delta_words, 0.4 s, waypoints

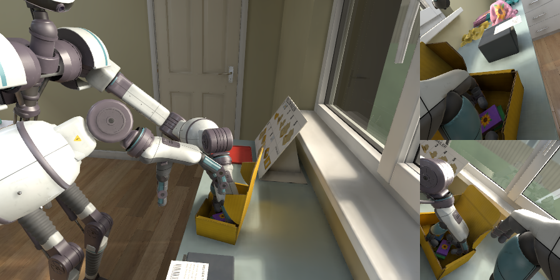R -42 350 508, 20 98 4, 96 -20 18, 119, tips 22 -14 152, 29 130 153, 6 130 154. L 46 536 631, 0 100 0, -35 0 94, 30, tips 24 -23 134, 24 -93 136, 8 -54 93. Base. Camera 1346, 1 39 92, 100 -1 0

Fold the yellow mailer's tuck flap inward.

R right 0 close 25t500517501i500483501m500487500 L up 34 away 2t500500500i500499499m500500500 B500500500
